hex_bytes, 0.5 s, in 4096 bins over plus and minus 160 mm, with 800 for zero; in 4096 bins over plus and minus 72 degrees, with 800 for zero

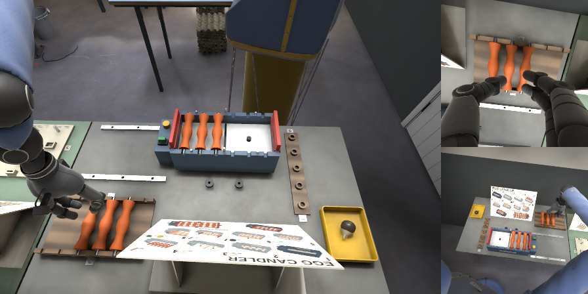R -376 613 219, 0 99 -11, -100 0 -3, 30, tips 0 -27 176, 15 26 178, -15 26 178. Base. Camera 1570, -2 83 56, 100 2 0

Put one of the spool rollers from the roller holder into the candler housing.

9ED9B0A597FC7FC866CCB800800800800800800800800800800800800
